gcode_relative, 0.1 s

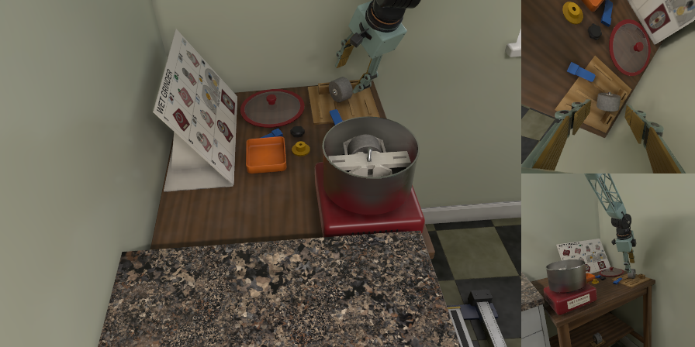R 1074 379 121, 41 23 -89, 78 43 47, 86. Camera -89 592 850, 72 6 -69, -1 -100 -10

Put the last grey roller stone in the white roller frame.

G91 G1 X3.4 Y1.5 Z-6.4
